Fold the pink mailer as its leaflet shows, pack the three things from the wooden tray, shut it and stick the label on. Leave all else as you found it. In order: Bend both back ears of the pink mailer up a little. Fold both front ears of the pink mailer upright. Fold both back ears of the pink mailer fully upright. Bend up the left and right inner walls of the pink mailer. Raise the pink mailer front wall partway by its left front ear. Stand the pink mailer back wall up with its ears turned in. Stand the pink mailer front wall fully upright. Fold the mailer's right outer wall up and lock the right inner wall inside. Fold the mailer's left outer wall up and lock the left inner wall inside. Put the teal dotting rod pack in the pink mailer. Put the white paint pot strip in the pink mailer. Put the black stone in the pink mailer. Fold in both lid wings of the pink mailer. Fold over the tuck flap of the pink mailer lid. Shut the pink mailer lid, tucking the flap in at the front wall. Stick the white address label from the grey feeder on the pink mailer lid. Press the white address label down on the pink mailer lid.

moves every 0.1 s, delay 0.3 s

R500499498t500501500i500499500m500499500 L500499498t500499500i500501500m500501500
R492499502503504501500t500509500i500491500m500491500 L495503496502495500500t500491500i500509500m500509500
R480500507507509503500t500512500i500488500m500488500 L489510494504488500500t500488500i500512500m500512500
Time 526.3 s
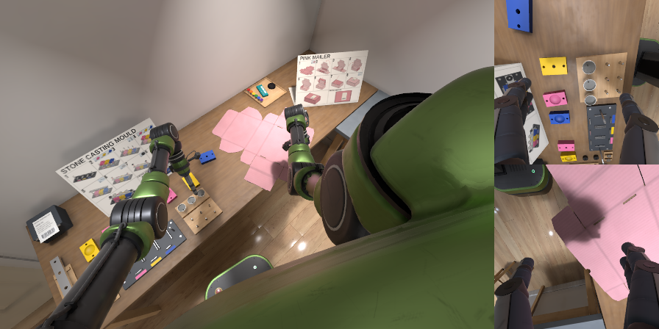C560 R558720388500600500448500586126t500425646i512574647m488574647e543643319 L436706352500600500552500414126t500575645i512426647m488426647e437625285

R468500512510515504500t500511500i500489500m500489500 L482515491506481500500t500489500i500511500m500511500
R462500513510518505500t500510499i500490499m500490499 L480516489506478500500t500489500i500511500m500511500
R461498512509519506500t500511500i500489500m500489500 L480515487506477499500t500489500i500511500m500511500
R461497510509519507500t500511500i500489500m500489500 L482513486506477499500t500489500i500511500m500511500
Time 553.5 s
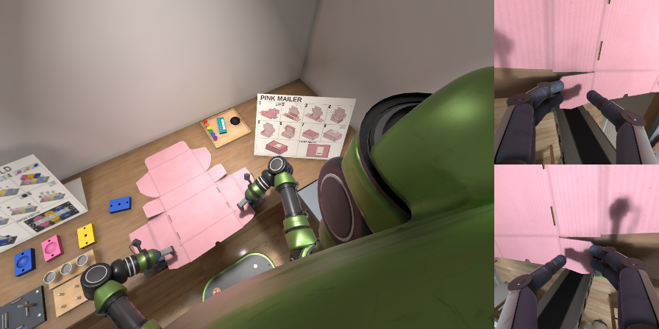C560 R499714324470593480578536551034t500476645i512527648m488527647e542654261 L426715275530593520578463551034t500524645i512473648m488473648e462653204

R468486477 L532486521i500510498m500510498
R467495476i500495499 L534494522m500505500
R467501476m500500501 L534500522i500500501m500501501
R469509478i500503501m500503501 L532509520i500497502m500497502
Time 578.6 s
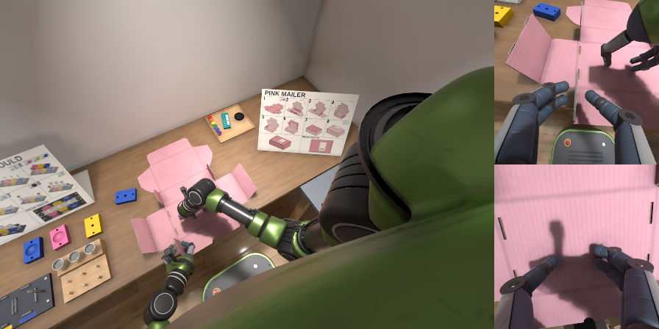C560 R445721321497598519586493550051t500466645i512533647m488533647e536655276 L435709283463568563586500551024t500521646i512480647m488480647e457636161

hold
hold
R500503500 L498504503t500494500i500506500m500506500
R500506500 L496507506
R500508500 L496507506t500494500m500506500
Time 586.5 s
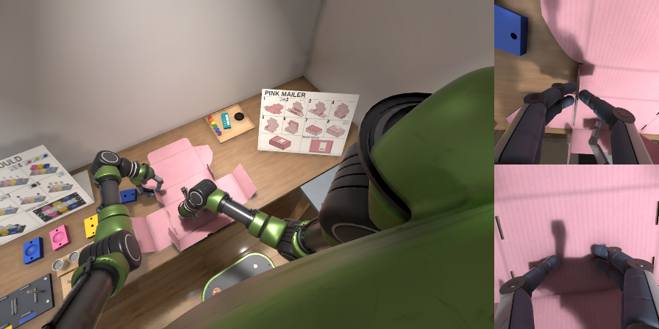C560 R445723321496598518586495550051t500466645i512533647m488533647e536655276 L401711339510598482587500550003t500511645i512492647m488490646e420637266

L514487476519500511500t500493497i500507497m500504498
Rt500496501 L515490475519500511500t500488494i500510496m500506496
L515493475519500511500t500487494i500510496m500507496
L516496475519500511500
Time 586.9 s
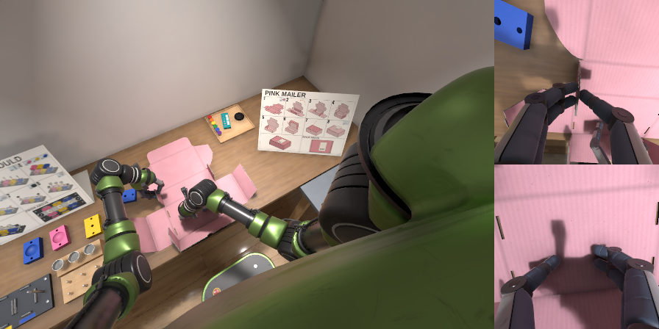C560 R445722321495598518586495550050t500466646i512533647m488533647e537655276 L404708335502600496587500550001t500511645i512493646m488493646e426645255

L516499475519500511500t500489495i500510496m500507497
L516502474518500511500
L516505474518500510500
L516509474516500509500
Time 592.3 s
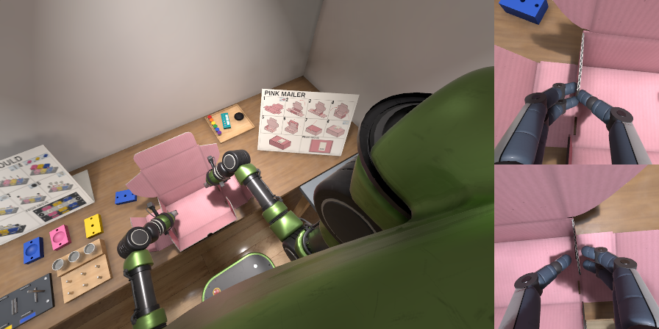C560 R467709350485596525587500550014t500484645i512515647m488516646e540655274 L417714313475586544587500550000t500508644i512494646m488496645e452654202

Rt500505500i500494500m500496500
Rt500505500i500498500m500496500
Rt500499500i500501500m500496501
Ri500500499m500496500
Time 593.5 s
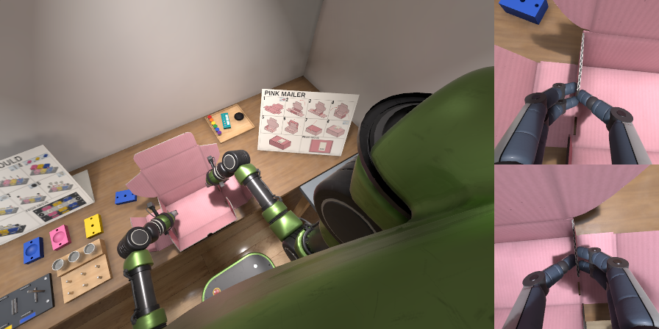C560 R467709350485596525587500550000t500494645i512507647m488508646e540655274 L417714313475586544587500550000t500508644i512493646m488496645e452654202

R502501498502500502500 Lt500501500i500499500m500499500
R504505493508500505500 Lt500503500i500498500m500497500
R507509488513500508500 L500502501t500504500i500497500m500495500
R508513484516500509500 L499499502t500507500i500492500m500490501
R509514485515500509500 L499495502t500507501i500492500m500488501
R506512489510500506500 L499493503t500505501m500491501
R503509494 L499494503m500495501
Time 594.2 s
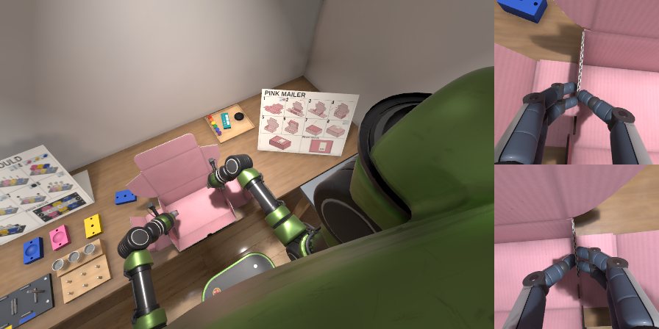C560 R468710348481593532587500550000t500494645i512507647m488507646e544655269 L417714313475586544587500550001t500511644i512491646m488494645e453654202

hold
hold
R501505498
hold
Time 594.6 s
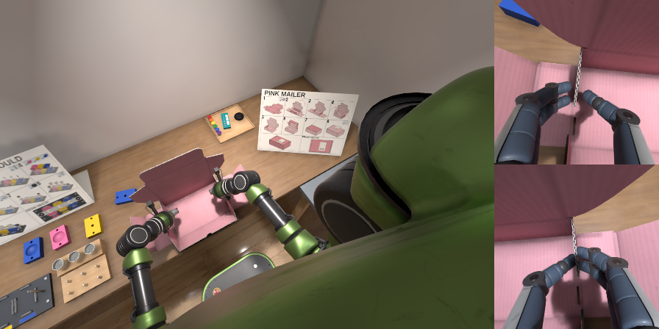C560 R469713346474585545587500550000t500494645i512507646m488507646e550654261 L417713314475586544587500550016t500517645i512484646m488484646e452654204

hold
L500500500500501500500t500496500i500504500m500504500
L499500501
Lt500496500i500504500m500505500
Lt500496500i500505500m500505500
Lt500496500i500505500m500505500
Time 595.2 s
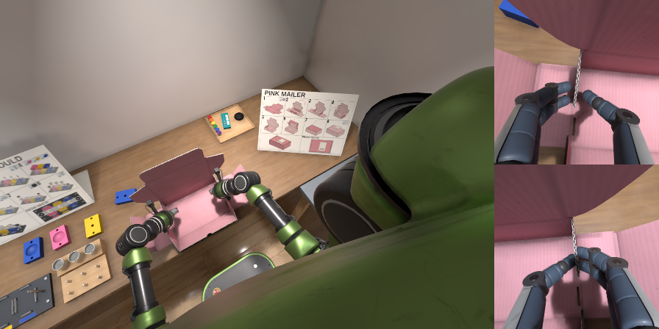C560 R469713346474585545587500550000t500494645i512507646m488507646e550654260 L417712314475586544587500549014t500516645i512485646m488485646e452654204

Lt500496500m500505500
Lt500496500i500505500m500505500
Lt500496500i500505500m500499500
L500502500t500496501i500500499m500499500
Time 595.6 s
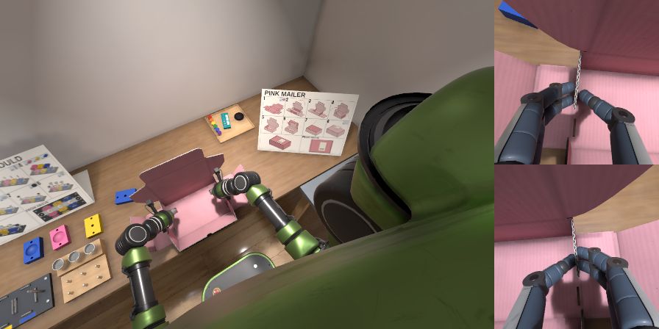C560 R469713346474585545587500550000t500494645i512507646m488507646e550654260 L416712315475586544587500549004t500511645i512490647m488490647e452654204

Rt500525485i500476487m500479489 L501503500t500496498i500504498m500506498
L500505500t500486492i500513494m500515494
L500505500t500477484i500521489m500522489
Lt500475483i500523488m500523488
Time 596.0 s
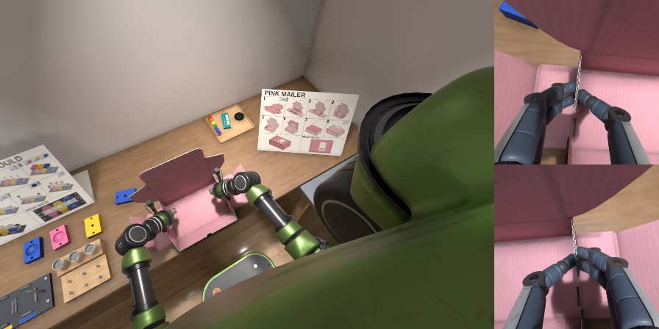C560 R469713346474585545587500550000t500494645i512507646m488507646e550654261 L416713315475586544587500549001t500508646i512491647m488490647e452654204

Li500521489
Lt500476485m500521489
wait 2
R501503498t500513494i500487495m500489495
R501501498t500499500i500499500m500499500
Rt500499500i500501500m500501500
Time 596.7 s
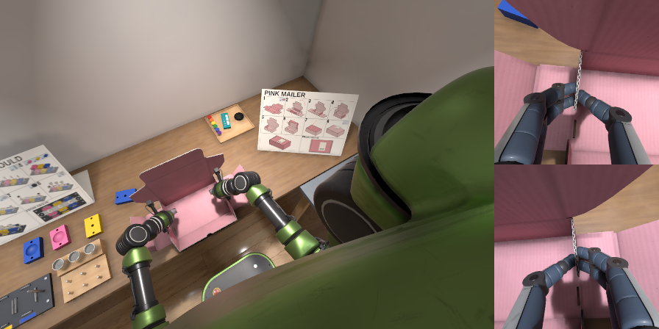C560 R469713346474585545587500550000t500493645i512507646m488507646e550654261 L416713315475586544587500549000t500507644i512493646m488493646e451654205

Rt500498500i500503500m500503500
R500501499t500497499i500504499m500504499
R501498498t500492500i500509500m500508500
R506486489497500498500t500488500i500511500m500511500
R512476479493500496500t500491501m500508501
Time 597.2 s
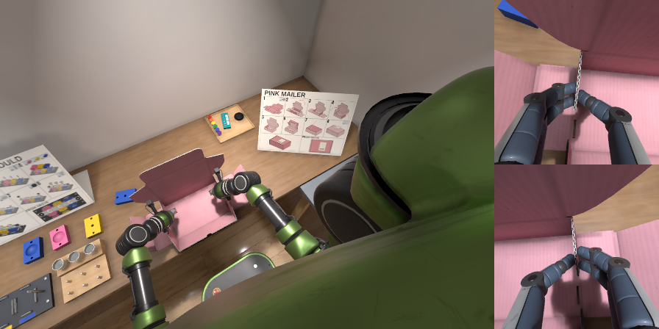C560 R470713345474586545587500550002t500491645i512509647m488510646e550654260 L416713315475586544587500549000t500507644i512493646m488493646e452654204

R516474472488501493500i500505500
R517478470485501491500t500498500
R518484470483501490500
R517488471482500489500
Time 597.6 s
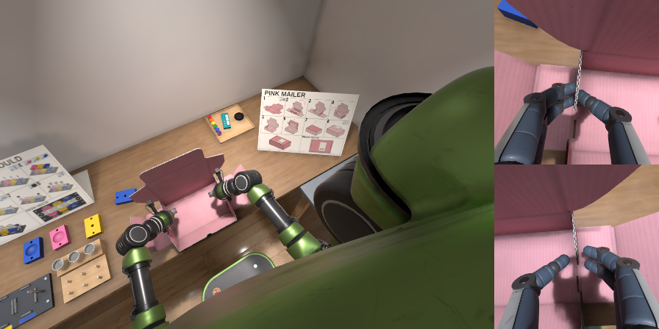C560 R472708341476588540587500550022t500480645i512519647m488519646e551653259 L416713315475586544587500549000t500507644i512493646m488493646e452654204

R515500475483500490500
R511510481486500492500
R507513488491500495500
hold
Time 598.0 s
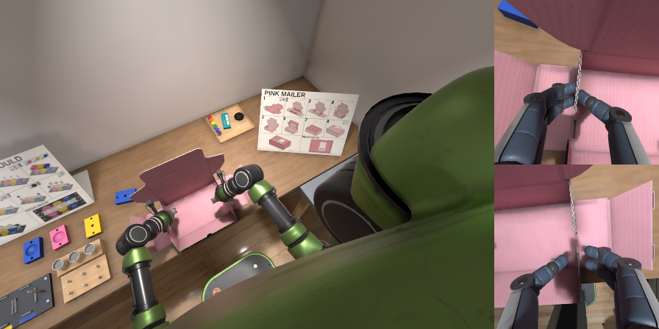C560 R478703330487597522587500549024t500479645i512520647m488520647e552653257 L416713315475586544587500549000t500507644i512493646m488493646e451654204

hold
hold
hold
hold
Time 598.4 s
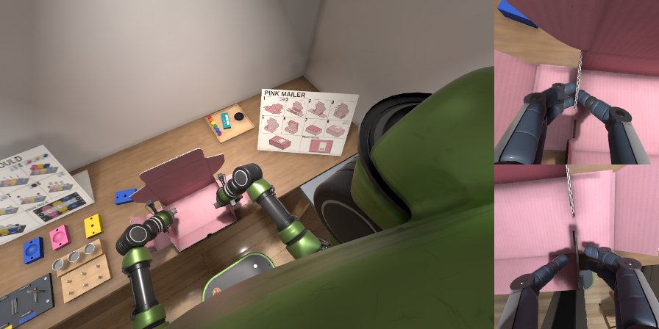C560 R481707326493599512587500549024t500479645i512520647m488520647e551653259 L416713315475586544587500549000t500507644i512493646m488493646e451654204

hold
R499500500
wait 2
R500500500
hold
R500500500
R500501500t500504500i500496500m500496500
R499506500500501500500i500495500m500495500
R499510499t500504500i500495500m500495500
R499510499499501499500t500504500i500495500m500495500
Rt500504500i500495500m500495500
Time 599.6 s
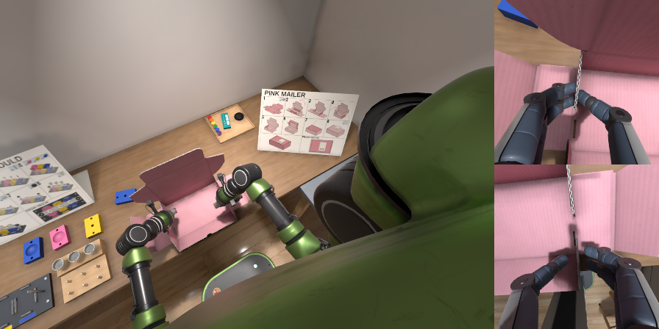C560 R480707326493599512587500549021t500480645i512519647m488518647e551653259 L416713315475586544587500549000t500507644i512493646m488493646e451654204

Rt500504500i500495500m500495500
Rt500504500i500495500m500495500 Lt500477486m500522489
Rt500504500i500495500m500495500
Rt500504500i500495500m500494500
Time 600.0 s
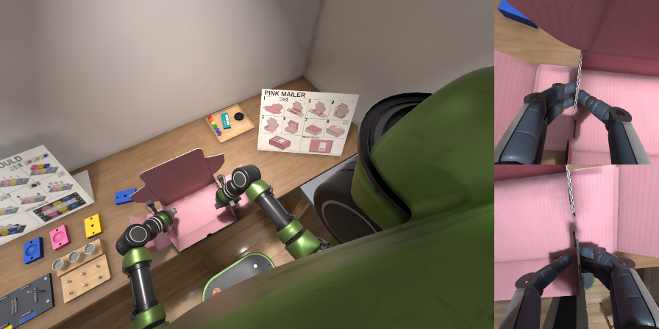C560 R480710326494599511588500548011t500485645i512513647m488512647e551654260 L416713315475586544587500549000t500507644i512493645m488493646e451654204

Rt500504500i500495500m500495500
Ri500496500m500499500
Rt500508496i500494497m500493496
R500500500t500517491i500487493m500486493
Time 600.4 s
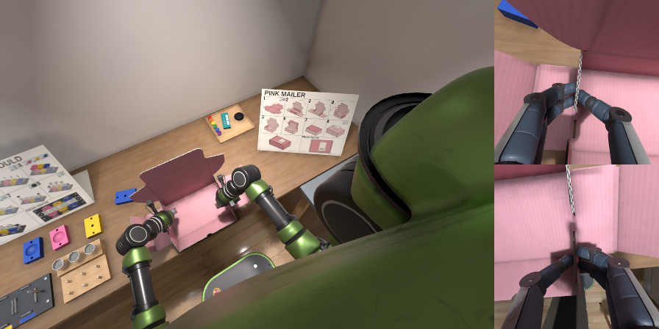C560 R480710326494599511588500548002t500489645i512508647m488508647e551654260 L416713315475586544587500549000t500507644i512493645m488493646e451654204

R498501504495500498500t500523485i500482489m500480489
R496503508490500495500t500522487
R493506514490500494500i500482491
R491509517492500496500
R490513518
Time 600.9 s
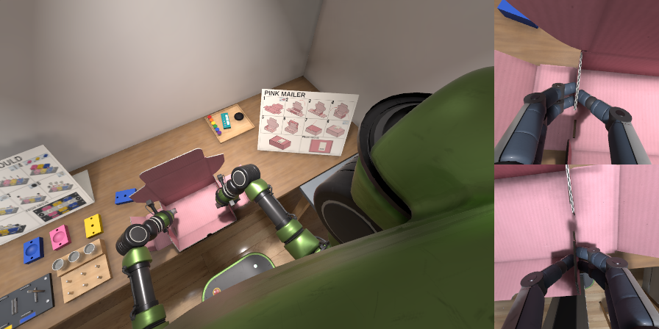C560 R480710327495599509588500548000t500492644i512506646m488506646e550654260 L416713315475586544587500549000t500507644i512493646m488493646e451654205

R490517517
R491522515
R493523512501500500500
R495520508i500481489m500481491
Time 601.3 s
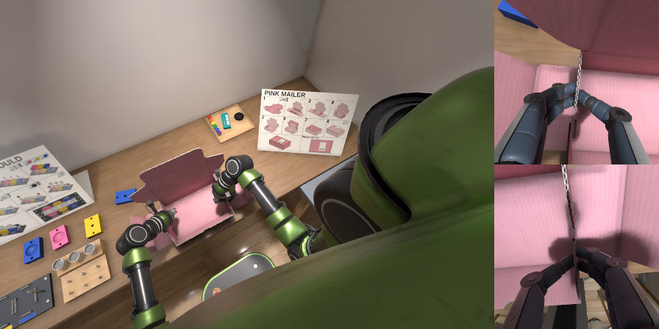C560 R477713332500600499587500548000t500492644i512506647m488506646e543655270 L416713315475586544587500549000t500507644i512493646m488493646e451654204

R498514503
hold
hold
hold
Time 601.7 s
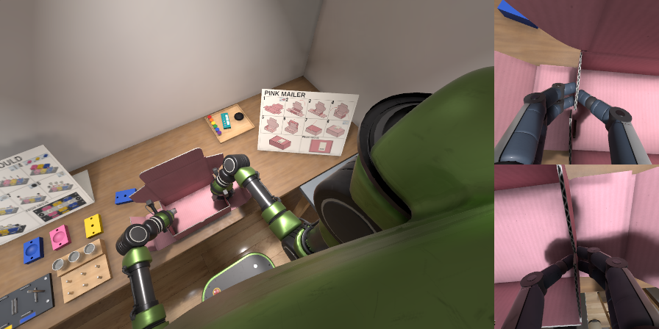C560 R475719336501600499587500549000t500492644i512506647m488506645e539655275 L416713315475586544587500549000t500507644i512493646m488493646e451654204

hold
L502503498504500502500t500478487i500520490m500521489
L502504498509500505500t500480489i500518492m500520490
L502504497513500507500t500482490i500517492m500518491
L502504497514500508500t500483491i500516493m500517492
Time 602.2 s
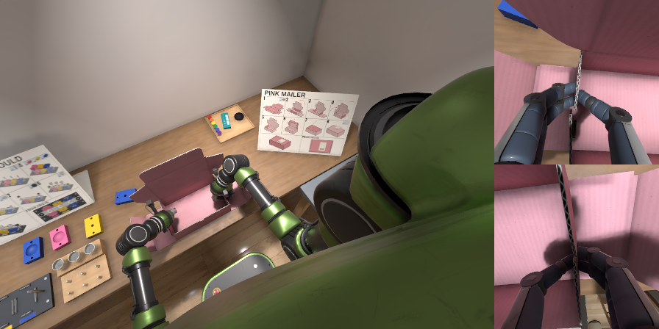C560 R475720336500600500587500549000t500492643i512506647m488506645e539655275 L416713315475586544587500549000t500507644i512493646m488493646e451654204

Rt500520489i500480488 L502505497514500508500
L502505497514500508500t500484492i500515493m500515493
L502505497514500508500
L502505497514500508500
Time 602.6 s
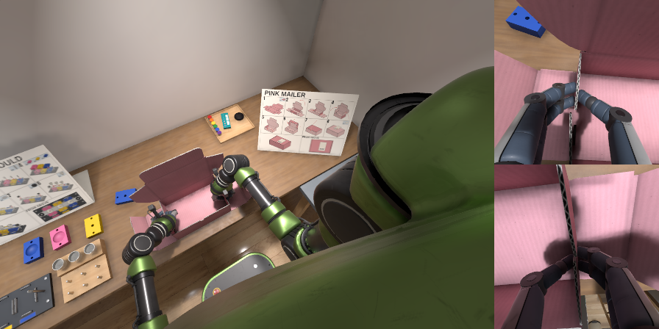C560 R475720336500600500587500549000t500492643i512506647m488506645e539655275 L416713315468577556587500549000t500507644i512493646m488493645e454653199

L502505497515500508500m500515494
L502505497515500508500t500485493
L502505498515500508500m500514494
L502505498513500508500
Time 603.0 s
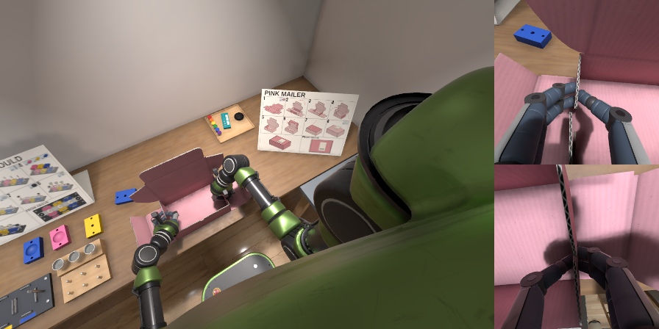C560 R475720336500600500587500549000t500492644i512506646m488506645e539655275 L416714315462563567587500549000t500507644i512493647m488493645e456652194

L502506498509500506500
L501508498505500503500
L501509498
L501510498t500484491i500514493
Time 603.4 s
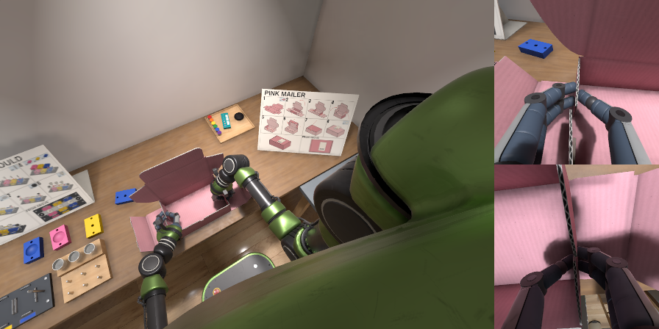C560 R475720336500600500587500549000t500492644i512506646m488506645e539655275 L416714314457548576587500549000t500507644i512493647m488493645e457651192

Ri500479488m500482492
hold
hold
Rt500510495i500489494m500491496 L500510498503501502500t500477487i500520490m500520491
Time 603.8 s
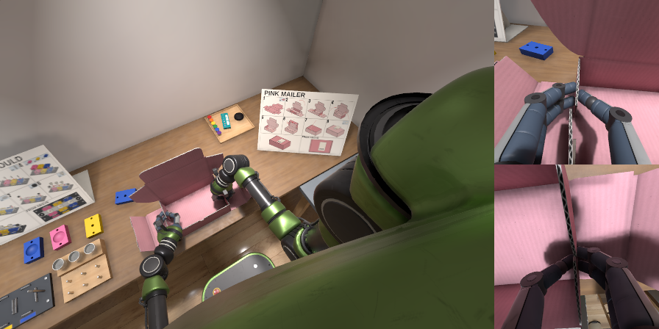C560 R474720337500600500587500549000t500492644i512506647m488506645e539655276 L416715315456546577587500549000t500507644i512493647m488493645e456651192

Rt500499500i500499500m500499500 L500510498505501502500t500476486i500521489m500521490
Rt500499500i500502500m500501500 L500510498505501503500t500476485i500521488
Rt500498500i500503500m500503500 L500510498506500503500
R500501499t500497500i500504500m500504500
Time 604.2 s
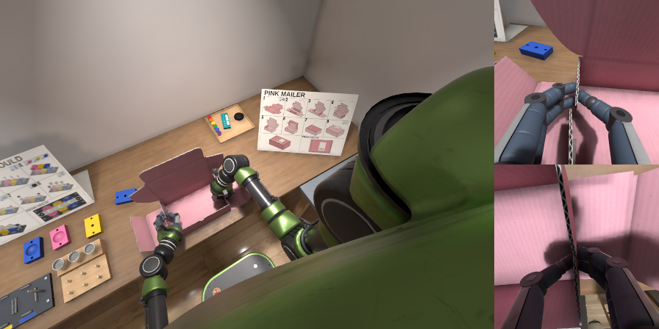C560 R474720337500600500587500549000t500492644i512506647m488506646e539655276 L416715315456546577587500549000t500507644i512493646m488493645e456651192

R499494500t500491500i500511500m500510500 L501512498
R500476501501500501500t500481501i500518500m500518501 L501513498504500498500
R501459502503500503500t500478502i500522500m500522501
R503456505507499508500t500484501
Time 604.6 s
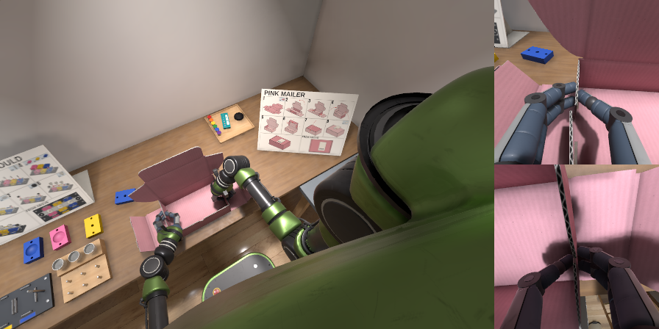C560 R474721336500600500587500548004t500488644i512510647m488509646e539655275 L416714315455543578587503549000t500507644i512493646m488494645e456651192

R505463507510499512500
R507475509512498515500
R509482510513498516500
R515486514511498517500
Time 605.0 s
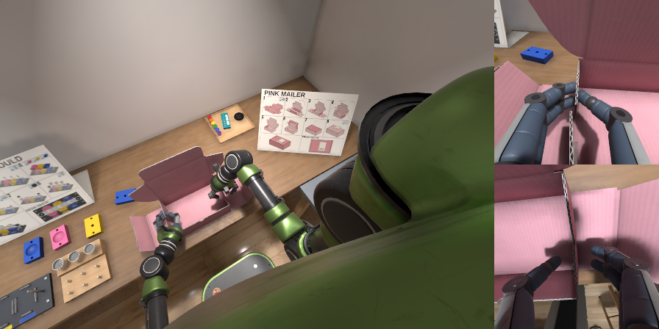C560 R475708337494600505587503549046t500467646i512530647m488530647e541655273 L416714315455543578587503548000t500507644i512493646m488494645e456651192

R523488519508498517500
R536492525501497515500
R545496529494496511500
R548503531488496509500
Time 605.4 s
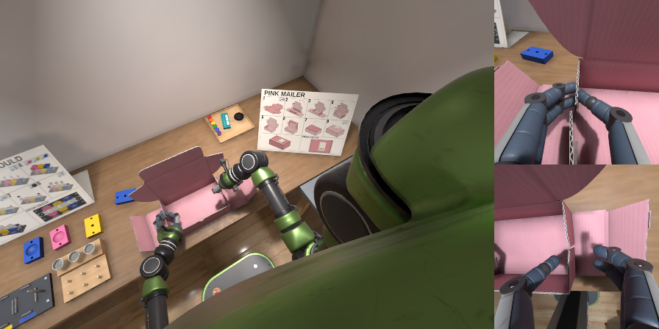C560 R479702342475595518585512552050t500466645i512533647m488532647e545655264 L416714315455543578587503548000t500507644i512493646m488494645e456651192

R545512529484496508500
R530527520482496507500
R511541510481496506500
R489548497483497503500
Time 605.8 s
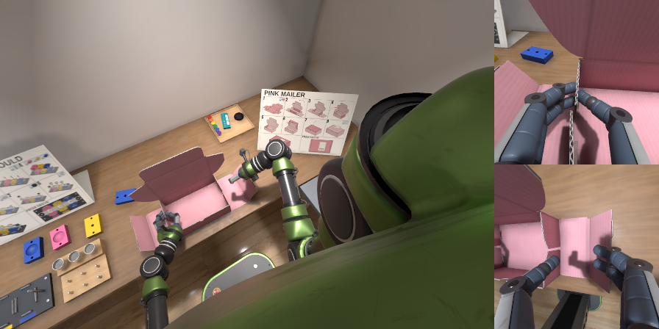C560 R493701351460591511579528554050t500466645i512533647m488533647e541655267 L416714315455543578587503548000t500507644i512493646m488494645e456651192

R474545488486498501500
R470531484
R475515486
R484499491
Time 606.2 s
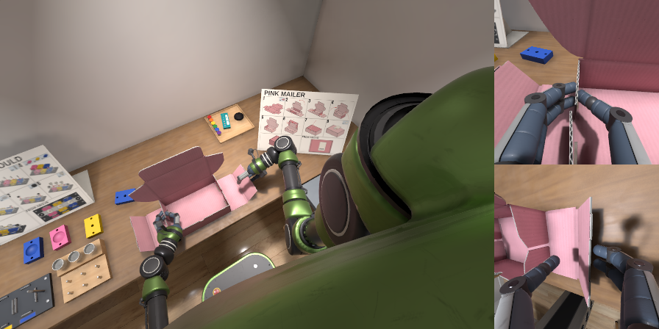C560 R496714353454588490574545549050t500466645i512533647m488533647e539655282 L416714315455543578587503548000t500507644i512493646m488494645e456651192

R491490494502500501500
R494484496504500501500
R494481495505500502500
R490475493507501503500i500497499
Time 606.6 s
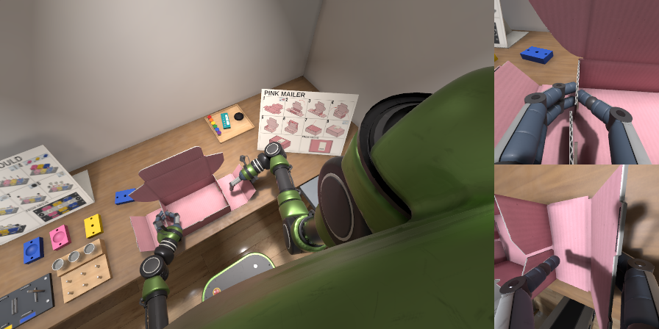C560 R489719349454588485575547548051t500466645i512534647m488534647e538655283 L416714315455543578587503548000t500507644i512493646m488494645e456651192

R487471489510500504500
R482469487512500505500i500496499
R478470484512500506500m500497499
R475474482511501506500i500496500m500496499
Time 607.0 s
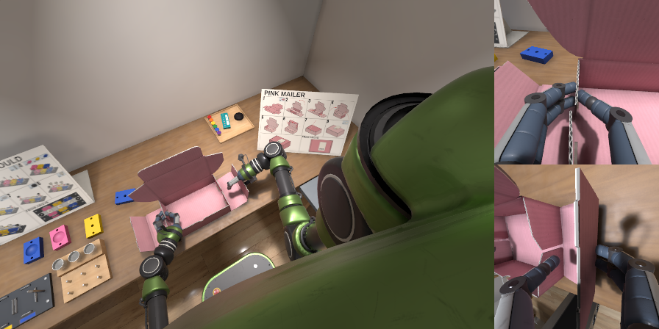C560 R487712347452587492574545550052t500466645i512535647m488535647e539655278 L416714315455543578588503548000t500507644i512493646m488494645e456651192

R476477484511501505500m500495499
R496480496510501502500i500500501
R520480511509502500500i500502500m500494499
R540482523507503498500i500502500
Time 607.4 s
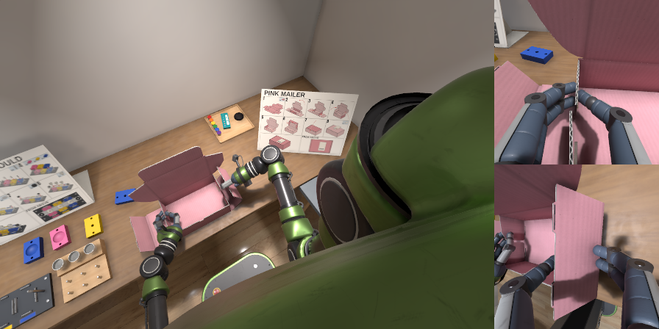C560 R479702342447585504571542556051t500466645i512532646m488536647e541655268 L416714315455543578587503548000t500507644i512493646m488494645e456651192

R547485527507503496500m500496500
R549490528506504494500m500500501
R549496527506504493500m500502501
R546507526504503493500
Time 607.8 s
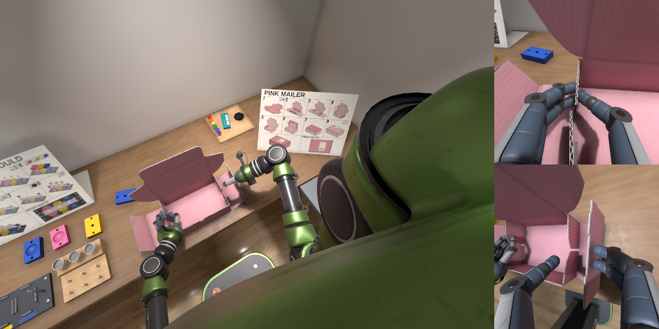C560 R486695346447584514573536559049t500466645i512533646m488531646e542655263 L416714315455543578587503549000t500507644i512493646m488494645e456651192

R540520523501502495500m500502500
R525536515496500498500
R509545507492498502500
R489537496491496505500
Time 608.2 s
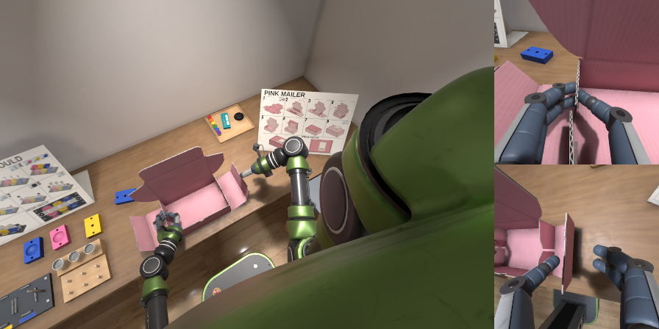C560 R503694355454586522577527558050t500466645i512533646m488532647e539655266 L416714315455543578587503548000t500507644i512493646m488494645e456651192

R475521489492495508500
R466506483493495509500
R463499481494495510500
R463495481495496509500
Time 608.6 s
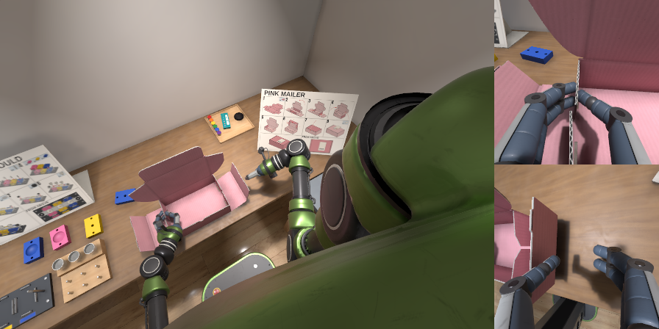C560 R505707356451586513575534557050t500466645i512533646m488533647e539655273 L416714315455543578587503548000t500507644i512493646m488494645e456651192

R463493481496496508500
R463493481496497506500
R462495480497498505500
R462497479499500501500t500498501
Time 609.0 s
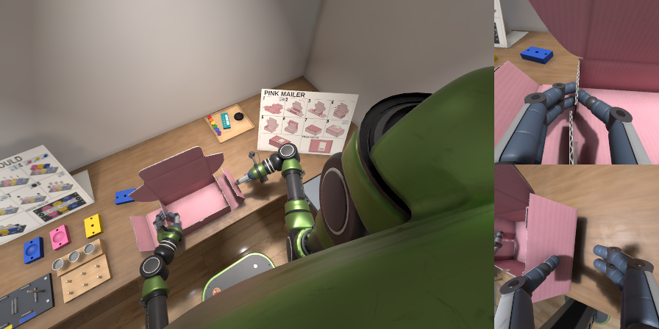C560 R493707350441581505567546559049t500467645i512533646m488533647e539655273 L416714315455543578587503548000t500507644i512493646m488494645e456651192

R462498478502501497500
R463500478505504492500
R466502478507505489500
R476502485506505491500
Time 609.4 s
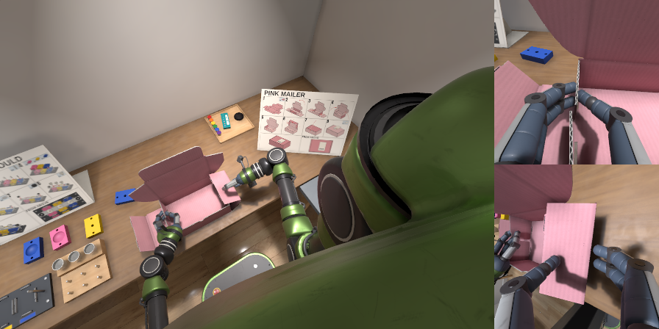C560 R480705343438578501564550559050t500466645i512533646m488533647e540655270 L416714315455543578587503548000t500507644i512493646m488494645e456651192

hold
Rt500501500i500498500
hold
Rt500501499
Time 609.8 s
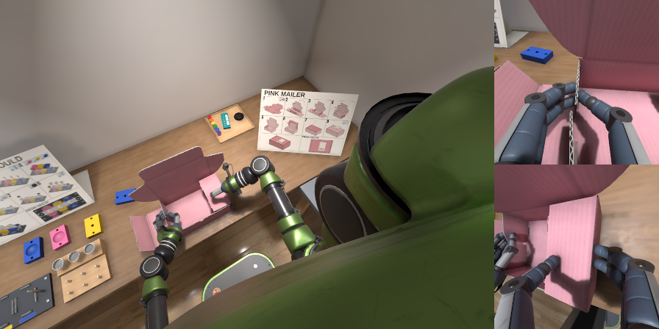C560 R470705337447584510572538558052t500465646i512534646m488533647e544655263 L416714315455543578587503548000t500507644i512493646m488494645e456651192

Rt500502499
Rm500499500
hold
R498501501
Ri500498501
hold
Rm500499500
Ri500498500
R499501500
R499503499502502496500t500508500m500492500
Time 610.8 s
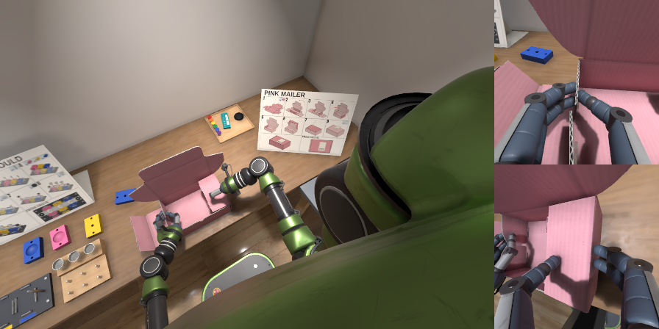C560 R470706337447584510572538558051t500466645i512533647m488533647e544654262 L416714315455543578587503548000t500507644i512493646m488494645e456651192

R499506497507505490500t500505499i500494498m500496499
R499509495511508484500t500505499m500496499
R499510495515510481500t500505499i500493499m500496499
R500511497515511482500m500496500
R501513499515510485500
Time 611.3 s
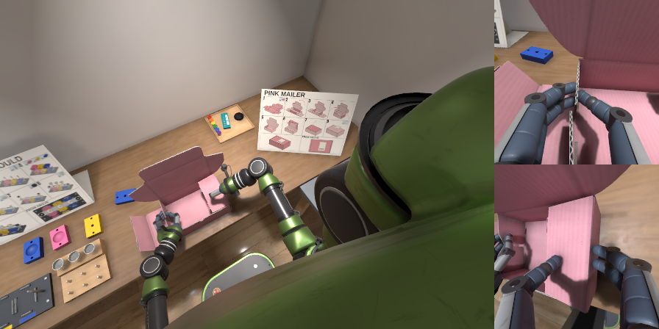C560 R470706337451586514575533557044t500469645i512531647m488530647e545654261 L416714315455543578587503548000t500507644i512493646m488494645e456651192

R501514500512508490500t500503500i500496500m500497500
R501516499510505494500t500503500i500496500m500497500
R501516499508503497500t500503500m500497500
R502516498506500500500t500503500i500497500m500497500
